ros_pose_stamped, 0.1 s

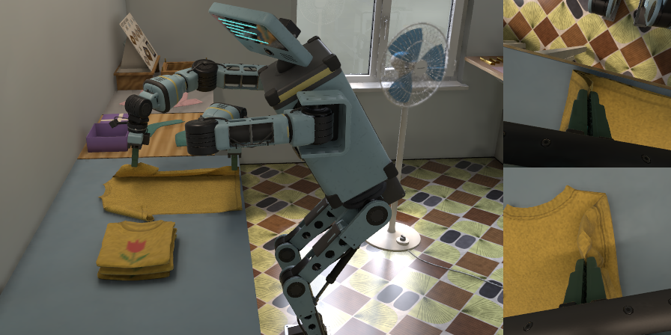R 658 -44 79, 14 2 -99, 1 -100 -2, 2. L 306 -43 58, 0 -21 -98, 2 98 -21, 3. Base. Camera 355 1797 853, -6 -92 -40, -100 6 0
right_pose: {position: {x: 0.6579, y: -0.0444, z: 0.0788}, orientation: {x: -0.997, y: -0.004, z: -0.072, w: 0.010}}
right_gripper: {position: 0.0023}
left_pose: {position: {x: 0.3061, y: -0.0429, z: 0.0575}, orientation: {x: 0.009, y: 0.994, z: -0.108, w: 0.002}}
left_gripper: {position: 0.0027}
base: {forward: 0.0000, left: 0.0000, turn_left: 0.000}

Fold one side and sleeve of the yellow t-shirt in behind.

right_pose: {position: {x: 0.6577, y: -0.0323, z: 0.0708}, orientation: {x: -0.997, y: -0.004, z: -0.081, w: 0.009}}
right_gripper: {position: 0.0000}
left_pose: {position: {x: 0.3058, y: -0.0334, z: 0.0524}, orientation: {x: 0.009, y: 0.992, z: -0.126, w: 0.005}}
left_gripper: {position: 0.0000}
